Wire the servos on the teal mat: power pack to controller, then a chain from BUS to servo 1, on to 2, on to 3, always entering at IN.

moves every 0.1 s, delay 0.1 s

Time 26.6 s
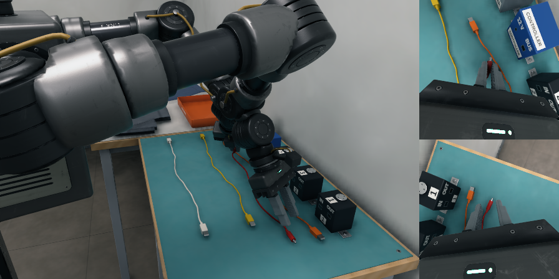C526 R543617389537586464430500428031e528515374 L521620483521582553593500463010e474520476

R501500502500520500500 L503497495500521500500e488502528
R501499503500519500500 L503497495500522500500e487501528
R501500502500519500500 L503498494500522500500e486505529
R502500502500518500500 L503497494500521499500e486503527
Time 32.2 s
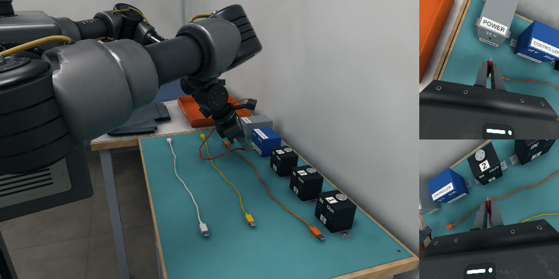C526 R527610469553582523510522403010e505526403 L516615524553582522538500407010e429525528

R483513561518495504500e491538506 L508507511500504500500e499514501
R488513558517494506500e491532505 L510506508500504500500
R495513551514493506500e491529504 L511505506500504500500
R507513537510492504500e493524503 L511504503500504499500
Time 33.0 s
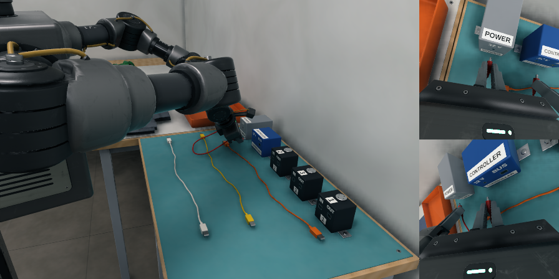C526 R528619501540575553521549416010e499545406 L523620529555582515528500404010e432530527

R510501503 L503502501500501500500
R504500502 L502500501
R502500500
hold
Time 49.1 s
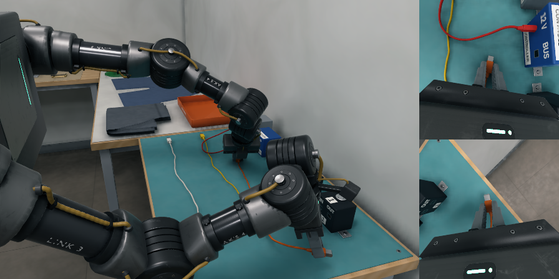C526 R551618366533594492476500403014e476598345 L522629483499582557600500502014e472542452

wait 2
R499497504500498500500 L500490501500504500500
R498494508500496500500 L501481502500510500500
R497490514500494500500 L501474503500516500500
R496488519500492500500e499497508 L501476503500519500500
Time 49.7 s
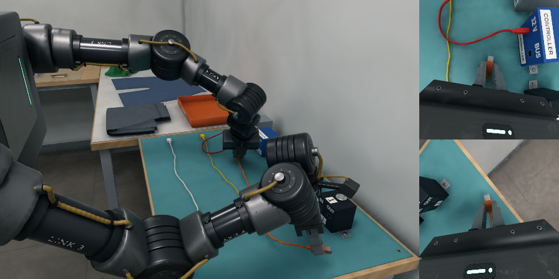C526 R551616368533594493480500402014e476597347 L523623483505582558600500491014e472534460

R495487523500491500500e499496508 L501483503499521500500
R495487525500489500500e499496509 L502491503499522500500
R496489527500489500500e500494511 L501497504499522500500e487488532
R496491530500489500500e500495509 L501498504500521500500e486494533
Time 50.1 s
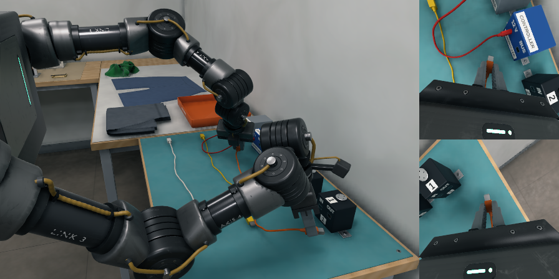C526 R550611377534594498493500400014e476595350 L524619484521582553593500464014e468524471

R496495531500490500500e501496506 L501498504500521500500e484499535
R496500532500490500500e501496504 L502498503500522500500e481503537
R496507530500491500500 L501498503500522500500e479503537
R497512528501492500500 L501498503500522500500
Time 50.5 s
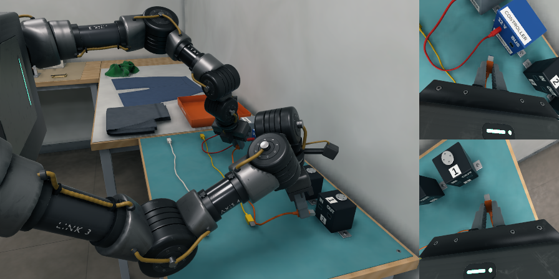C526 R548611389534594501506499400014e477593352 L524618486535582546579500439014e462525485

R500515525501493500500 L501498503500521500500
R504515523501493500500 L501498503500522500500e479499530
R508512519500493500500 L501498502499522500500e476503532
R511510515500493500500 L501498503499522500500
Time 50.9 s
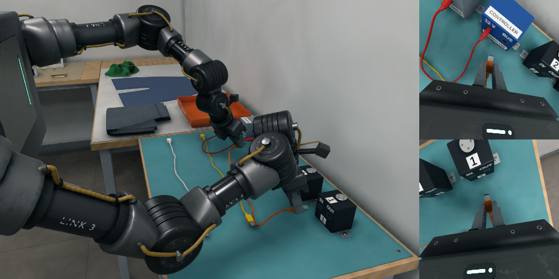C526 R550617398533594505515500401014e480591351 L525617487546582534559501419014e454524496

R512508511501494499500 L503499504499521499500
R513507508501495499500 L507500504500520499500
R512505505501495500500 L514505505500517500500
R511504504500496500500 L520508507500514500500
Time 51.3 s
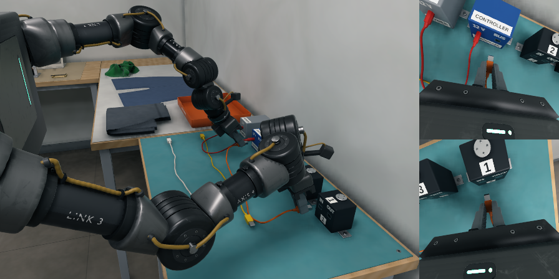C526 R554619402534594508522500403014e485587350 L527617488554582521536500407014e448525504

R509503503500497500500 L521509508500510500500e501514501
R507503503500498500500 L518507506500507500500e500516500
L510504503
hold
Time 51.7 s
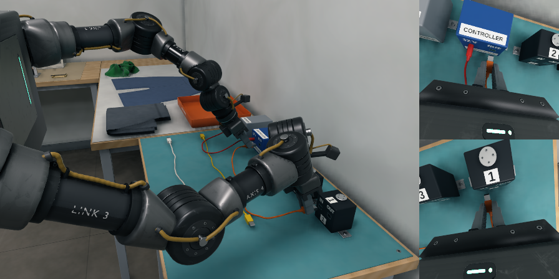C526 R557621403533594508525500403014e487584349 L534620491555582515526500403014e448530504

hold
L500499500
hold
R501500500 L501500500
R503499501 L503499500
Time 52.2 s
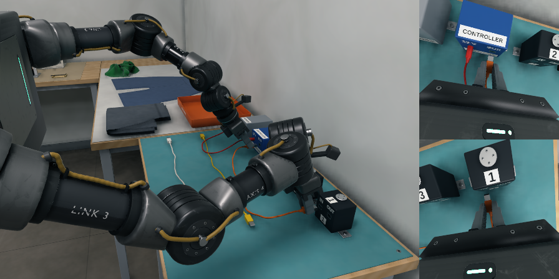C526 R557621403533594509525500403014e487584349 L534620491555582515526500403014e448530503

R506499502 L506499500
R508499502 L508499501
R509500502 L509500502
R509500502 L509500503
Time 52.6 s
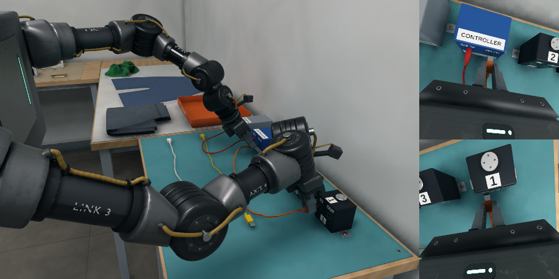C526 R560620404533594509525500403014e489581349 L537620491555582515526500404014e450530502

R509500502 L509500503
R510499503 L511500503
R512500504 L513500504500500499500
R513500504 L514500504
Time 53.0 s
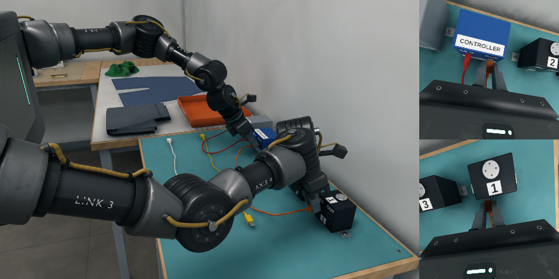C526 R562620404532594508526500403014e492577350 L539620492554583515526500403014e451531500

R514500504 L514501504
L512501503
R507500502 L508500502
R503500501 L503500501
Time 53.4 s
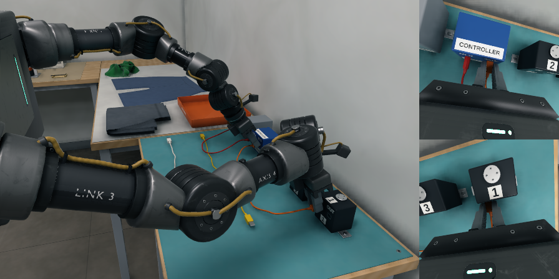C526 R563620404531595508526499403014e493575350 L540620492554583515526500403014e452532499

R499500500 L500500500
R498500499 L499500499
R497500499 L498500499
hold
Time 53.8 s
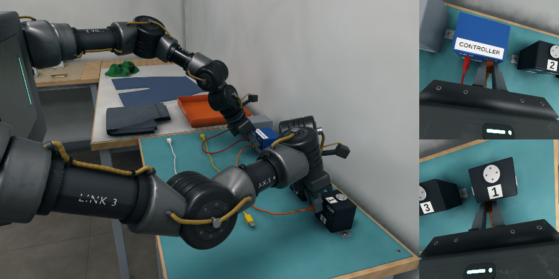C526 R563621404533594509526500403014e492578349 L540620492555582515526500403014e451531501

R498499499
hold
hold
R499499500500500500500
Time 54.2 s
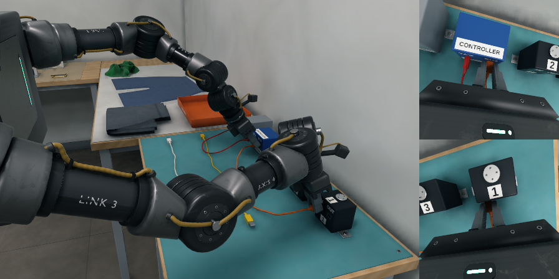C526 R563621404533594509526500403014e491578349 L540620492556582515526500403014e450531501

hold
hold
hold
R499499500
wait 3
R499499500500500500510 L498500499500500501510
R499499500500500500508 L498500499500500501508
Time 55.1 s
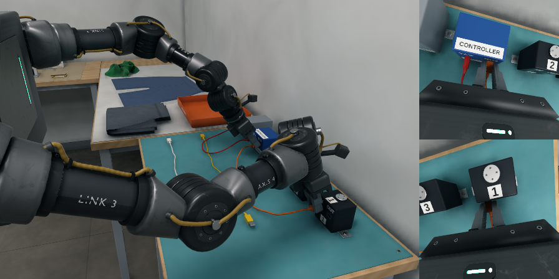C526 R563621404533594509526500403014e491578349 L540620492556582515526500403014e451531501

hold
hold
R499498499500500499500 L499497500
R497492499501500497500 L498493500
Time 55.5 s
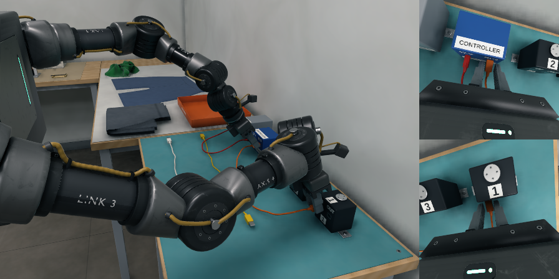C526 R563620405533594509526500403022e491578349 L539620492555582515526500403022e451531501

R495485498502499493500 L496488499
R495479498503499489500 L494483498
R496478498504500487504 L493481498500500500504
R498482499503500488500 L494481498
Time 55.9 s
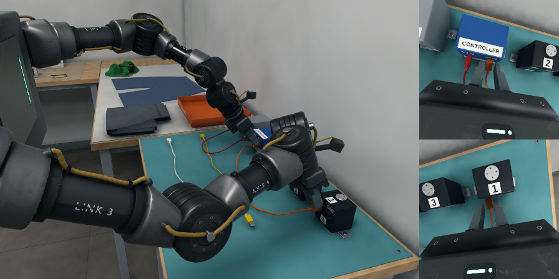C526 R561614404543590512526500404022e488584346 L537616491555582515526500403022e449527503

R499487499503500490500 L496485499
R499491500502500493500 L498489499
R499495500502500495500 L498493499
R499497500 L499496499
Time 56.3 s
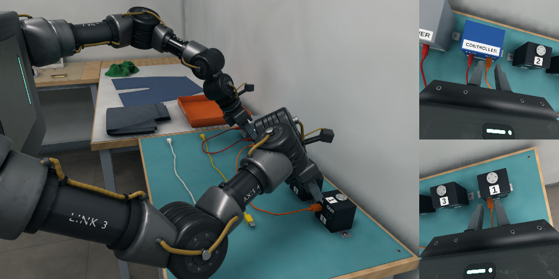C526 R560610404554583514526500403026e488587341 L536610491555582515526500403026e447524504

hold
hold
hold
hold
Re506493499
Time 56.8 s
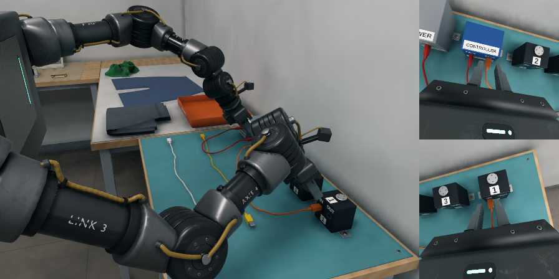C526 R560609404555582515526500403026e488588341 L536610491555582515526500403026e447524504

R500499500e511487498
R501499500e516482497
R501500500500500500500e517480496
Re518477495
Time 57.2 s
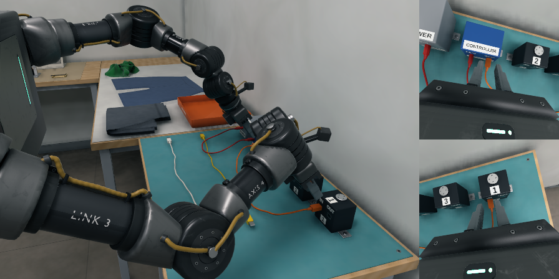C526 R560609404555582515526500403026e493582340 L536610491555582515526500403026e447524504

Re518474494 L499499500499500500500
Re519472493
R499500500e519470493
Re518470493
